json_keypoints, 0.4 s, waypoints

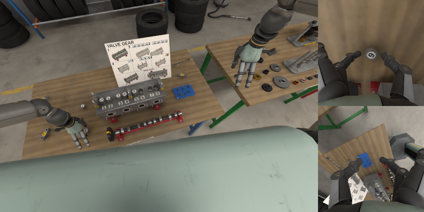R 492 -442 315, -1 0 -100, -99 17 1, 42, tips 0 -31 145, 23 102 129, 0 29 147, -23 102 129. L 375 421 33, -1 0 -100, 99 16 -1, 48, tips 0 34 145, 23 -102 129, 0 -32 147, -23 -102 129. Base. Camera 117 -8 783, 44 -6 -90, -13 -99 0
{"right": {"points": [492.7, -441.9, 434.5, 522.4, -447.1, 314.3, 461.4, -436.7, 314.7], "thumb": [0.0, -30.6, 145.0], "index": [23.0, 102.5, 129.0], "middle": [0.0, 28.9, 146.7], "ring": [-23.0, 102.5, 129.0]}, "left": {"points": [375.4, 421.8, 153.3, 408.2, 427.1, 33.0, 340.9, 415.8, 33.5], "thumb": [0.0, 33.9, 144.9], "index": [23.0, -102.4, 129.2], "middle": [0.0, -32.0, 146.7], "ring": [-23.0, -102.1, 129.2]}, "base": [0.0, 0.0, 0.000]}

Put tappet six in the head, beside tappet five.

{"right": {"points": [492.2, -442.0, 434.8, 522.1, -447.0, 314.6, 460.9, -436.5, 315.0], "thumb": [0.0, -31.5, 144.9], "index": [23.0, 102.3, 129.0], "middle": [0.0, 29.2, 146.7], "ring": [-23.0, 102.3, 129.0]}, "left": {"points": [375.2, 421.1, 147.8, 404.6, 425.8, 27.6, 344.6, 415.8, 27.9], "thumb": [0.0, 28.9, 144.9], "index": [23.0, -102.4, 129.5], "middle": [0.0, -27.0, 146.7], "ring": [-23.0, -101.8, 129.4]}, "base": [0.0, -0.1, 0.000]}
